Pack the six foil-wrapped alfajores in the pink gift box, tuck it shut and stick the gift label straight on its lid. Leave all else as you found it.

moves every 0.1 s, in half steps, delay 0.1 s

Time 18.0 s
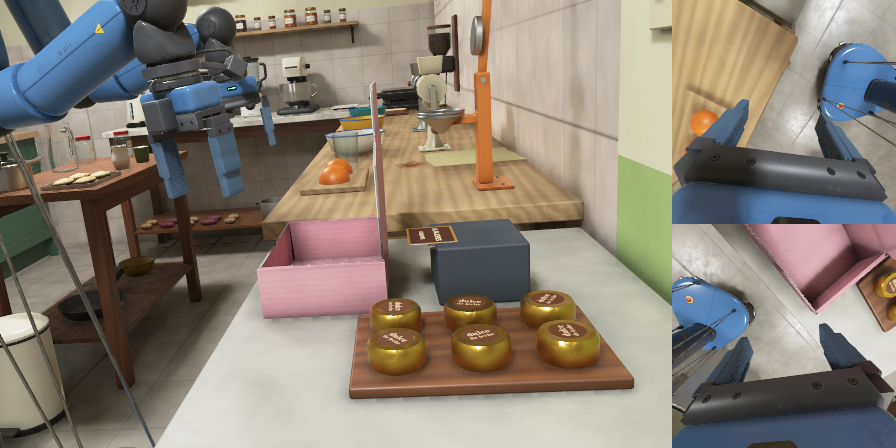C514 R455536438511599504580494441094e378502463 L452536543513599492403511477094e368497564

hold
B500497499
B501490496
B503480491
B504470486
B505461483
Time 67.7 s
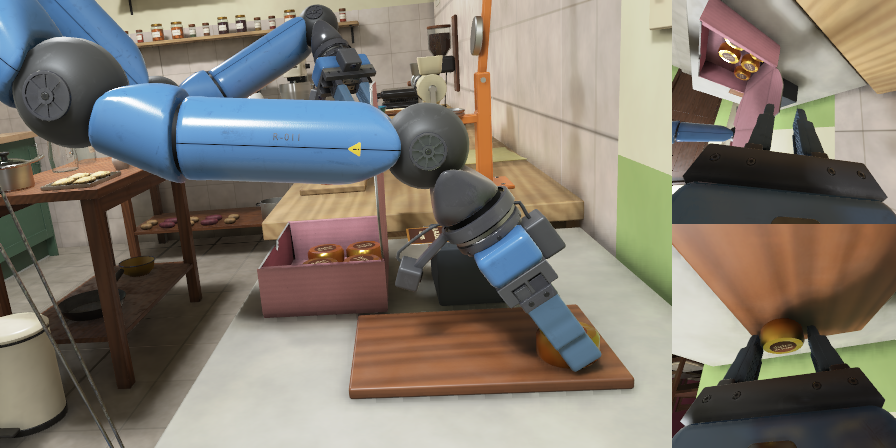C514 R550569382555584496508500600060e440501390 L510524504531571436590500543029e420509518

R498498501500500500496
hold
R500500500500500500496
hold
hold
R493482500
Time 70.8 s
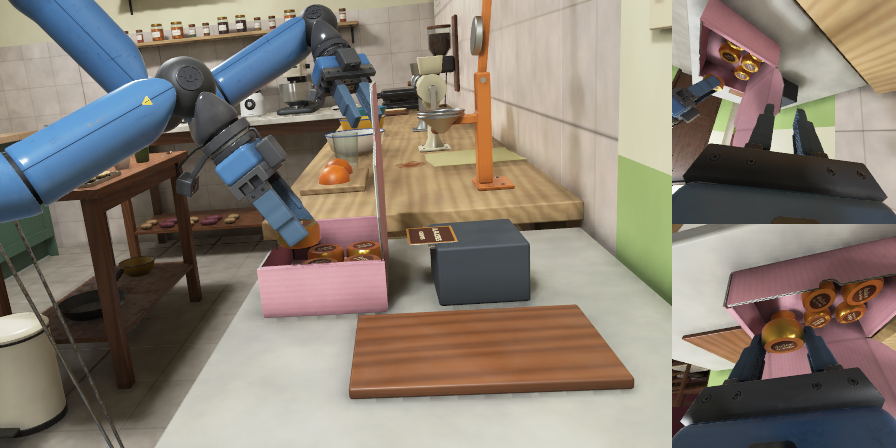C514 R484552441554584496508500600055e388524401 L509523504531571436590500543029e420509518

R510536500
R513546500
R512550499
R508546497
R504540495500500500510
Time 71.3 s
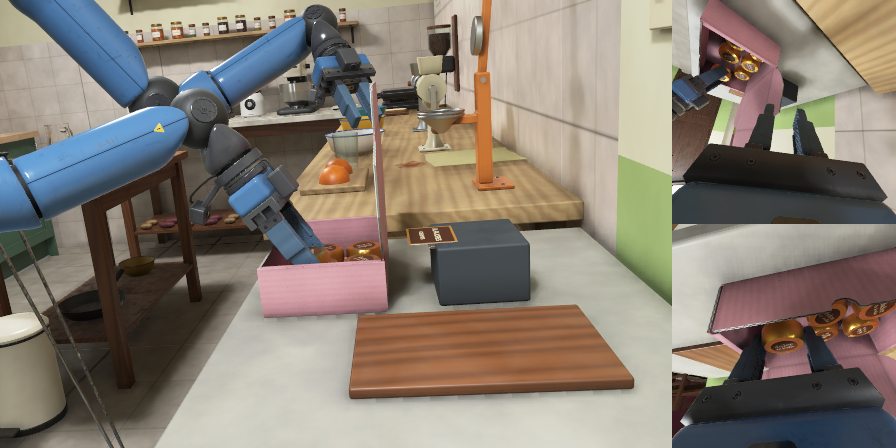C514 R487564441554584496508500600055e388524400 L510524504531571436590500544029e420509518

R502534496500500500504
R502530499
R500518500
hold
hold
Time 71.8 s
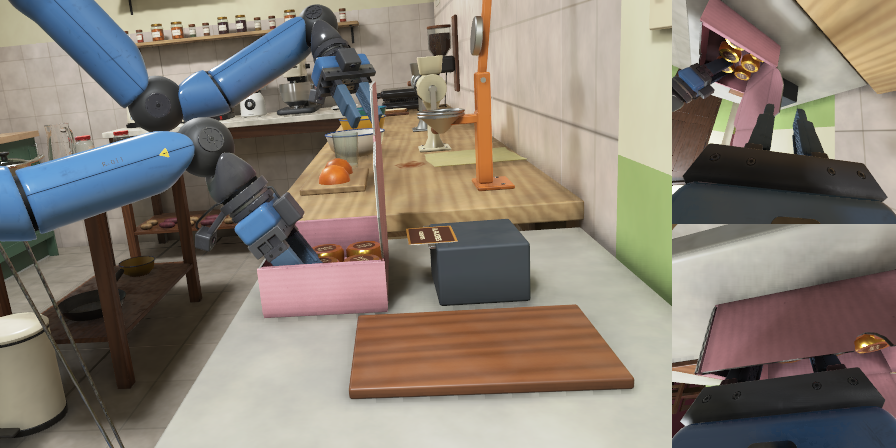C514 R487571440554584496508500600059e388524400 L509523504531571436590500543029e420509518

hold
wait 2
R498478501 L502502496500502500500
R494456502 L504504495500506500500
R490436503 L505504494500508500500
R487426500500498500470 L504506492500508500500
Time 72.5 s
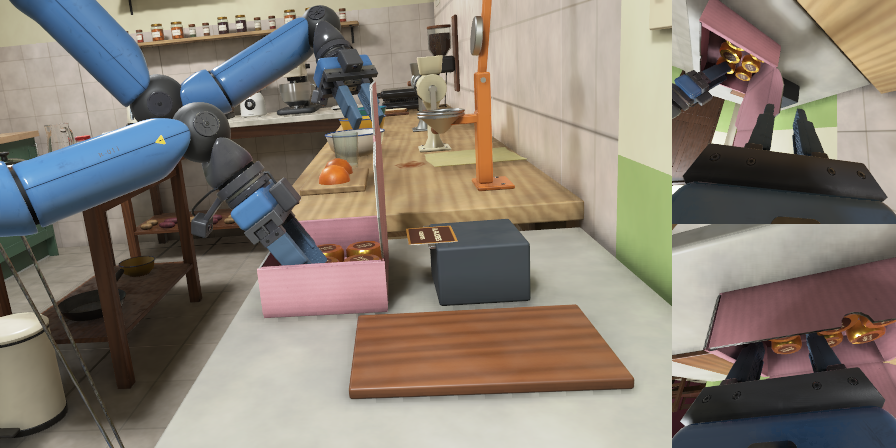C514 R486562440554584496508500600059e387524400 L510524503528571435592500540029e421508518

R495432484500486497500 L504506492500506500500
R507446465502472496500 L504504492500506500500
R521454442504456495500 L504504492500508500500
R534456425504444492500 L504506492500508500500
R538456420506438491500 L506506491500506500500
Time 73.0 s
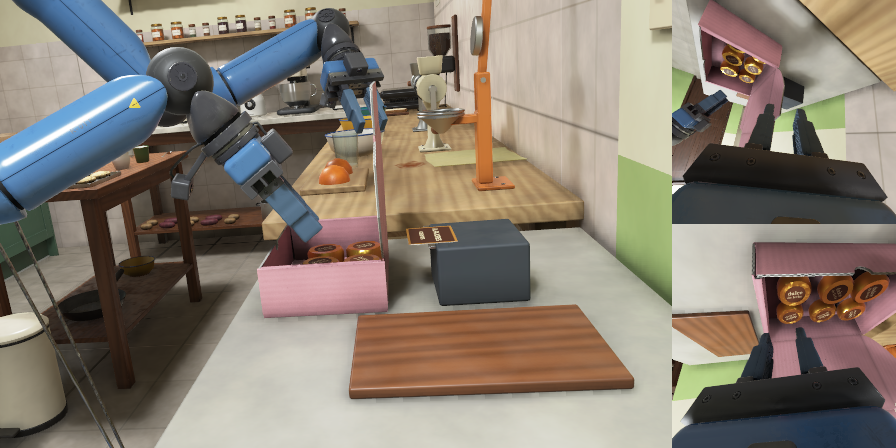C514 R489547429556581516476498597029e384525396 L511526501524571433594500534029e424506518

R538454424504436489500 L507506492500506500500
R539454436504434489500 L506506495500508500500
R543456448504434489500 L504504495500508500500
R547456463506434491500 L505506494500506500500
R547458475507436492500 L505506494500506500500
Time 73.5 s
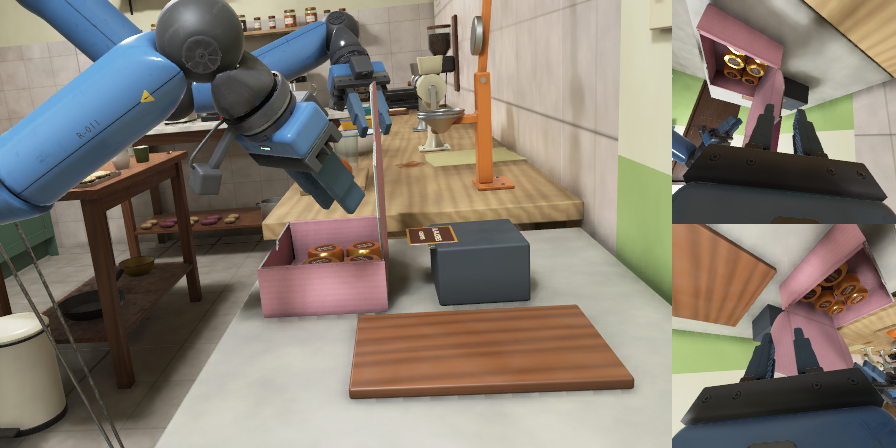C514 R501535413542575552424498564029e403521391 L513528499519571432596500527029e427504518

R539462486507446492500 L505504494500508500500
R528472491505460494500 L505504494500506500500
R515484496503478498500 L502502496500504500500
hold
hold
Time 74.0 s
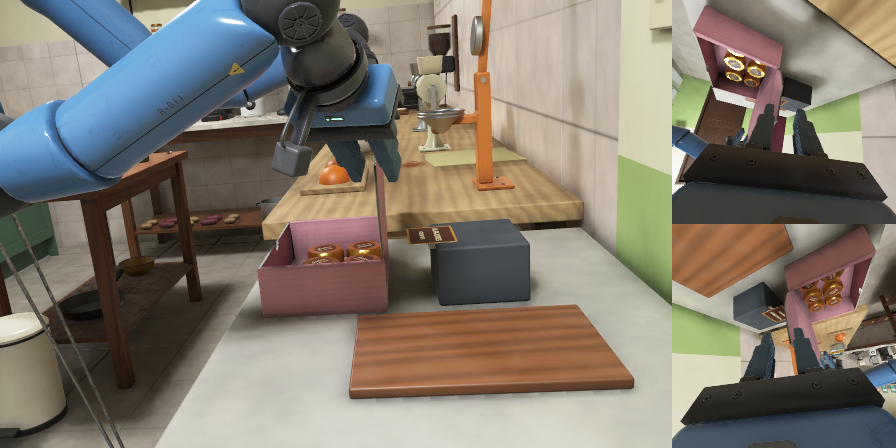C514 R508528410526571566407499537029e419515386 L514529498516571431597501523029e429503518

R497498500499500498500
R500500500
L500500500
R501502502 L499500498
R500504510500502500500 L499504488
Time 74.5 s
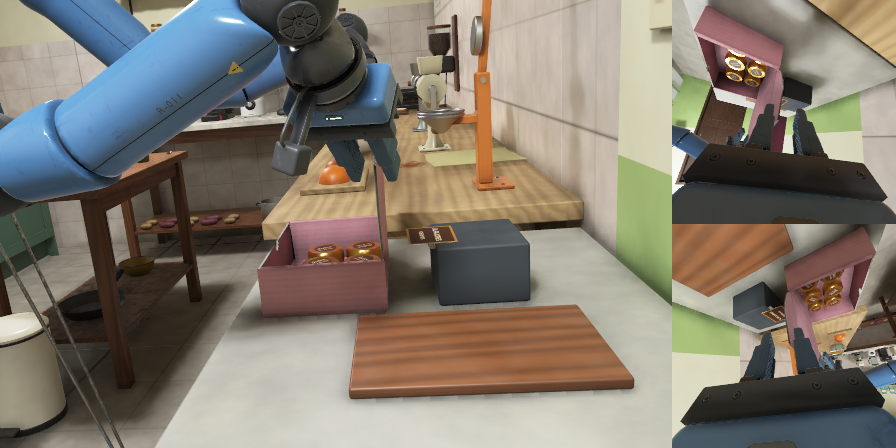C514 R508529410526571566407500537029e419515387 L514529498516571431597500523029e429503518

R500508523500504500500 L498506477502498499500
R501510534500504500500 L496508468
R500510537500502500496 L494510462500500500496
R491508532 L486508468
R483504525500500500496 L479504478500500500496
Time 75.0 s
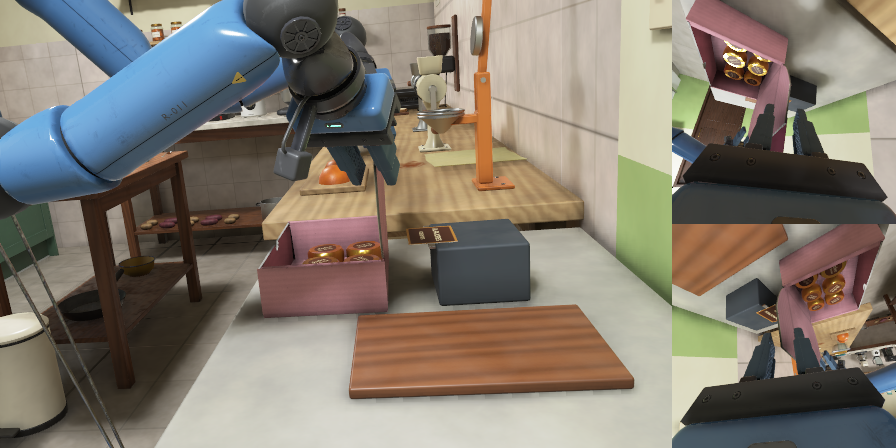C514 R507531418528571565408500539029e416517390 L512531490517571432597500523029e426506514

R486500515 L484500489
R492498506
L499500498498502501496
hold
R502500499500500500496 L500500500500500500496
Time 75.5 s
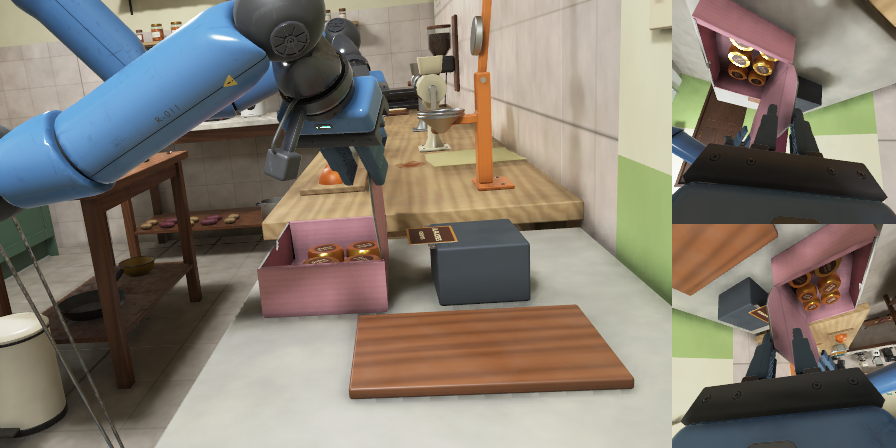C514 R505531420528571565408500539025e414517391 L511531488516571431597500523021e425507513

R500500500500502500500 L498500501500498500500
R496498501500510500496 L494500499500490500496
R492498503500520500500 L492498499500478500500
R491498504500532500496 L489498496500466500496
R488500507500542500500 L488498494500458500500
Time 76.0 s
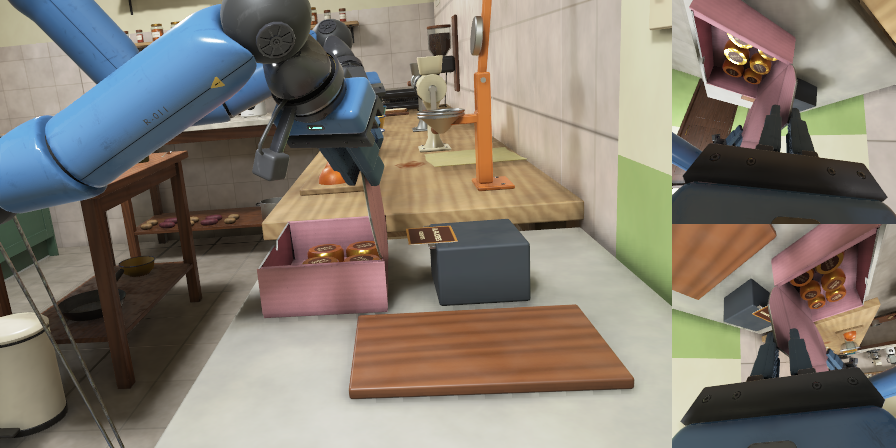C514 R505531421537571560415499553015e409520392 L509531488527571435593500538010e418511511

R486500511499546498496 L487498492500452500497
R488500514500548500500 L487498490499450498500
R491500514502550499497 L489500488499450498497
R492500516502552499500 L490500487500448500500
R494500515500550500497 L492502489500448500500
